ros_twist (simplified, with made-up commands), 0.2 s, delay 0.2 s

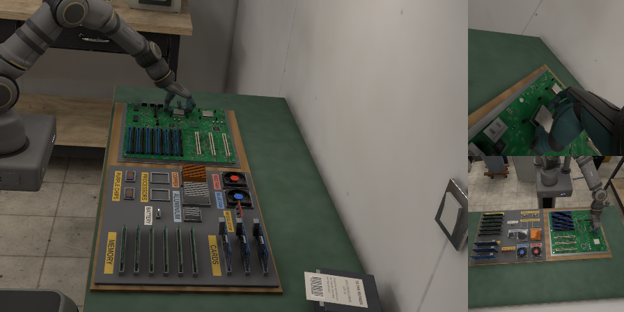R 529 253 22, 0 0 -100, 100 0 0, 20, tips 13 17 90, 14 61 91, 5 37 58. Base. Camera 411 -1321 798, 17 85 -49, 98 -12 13

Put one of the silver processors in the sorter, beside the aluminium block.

twist: {linear: {x: 0.000, y: 0.001, z: 0.033}, angular: {x: 0.00, y: 0.00, z: 0.00}}
gripper: {position: 0.005}
thumb: {thumb_x: 0.000, thumb_y: 0.000, thumb_z: 0.000}
index: {index_x: 0.000, index_y: 0.000, index_z: 0.000}
middle: {middle_x: 0.000, middle_y: 0.000, middle_z: 0.000}
cmd_vel: {linear: {x: 0.000, y: 0.000}, angular: {z: 0.00}}
